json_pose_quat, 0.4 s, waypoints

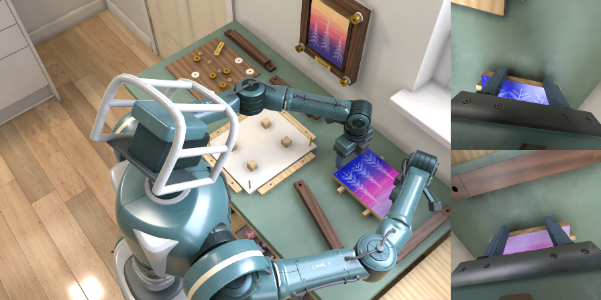R 613 -173 35, 0 0 -100, -99 -15 0, 70. L 583 35 34, -2 -1 -100, 99 15 -2, 70. Base. Camera -71 -565 1261, 23 54 -81, 88 -48 -7
{"right": {"position": [0.613, -0.173, 0.035], "rotation": [0.000, -0.757, 0.653, 0.001], "gripper": 0.070}, "left": {"position": [0.583, 0.035, 0.034], "rotation": [0.004, -0.653, -0.758, 0.007], "gripper": 0.070}, "base": [0.000, 0.000, 0.000]}

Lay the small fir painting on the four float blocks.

{"right": {"position": [0.613, -0.169, 0.054], "rotation": [0.003, -0.757, 0.653, 0.003]}, "left": {"position": [0.583, 0.031, 0.053], "rotation": [0.000, -0.652, -0.758, 0.010]}}
